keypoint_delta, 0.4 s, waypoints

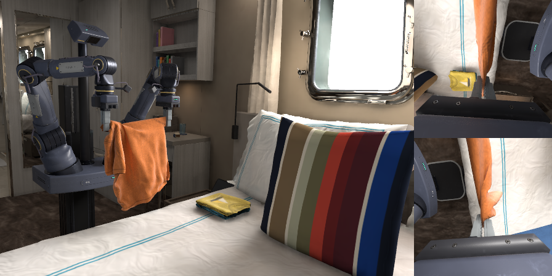R -371 148 1136, 0 100 1, 68 0 -73, 4. L -168 149 1336, 0 100 -1, -70 0 71, 5. Base. Camera 548, 1 15 99, 100 -3 0

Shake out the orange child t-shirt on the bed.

R490480505496500501504500495 L496480506503500497497500503 B500500500
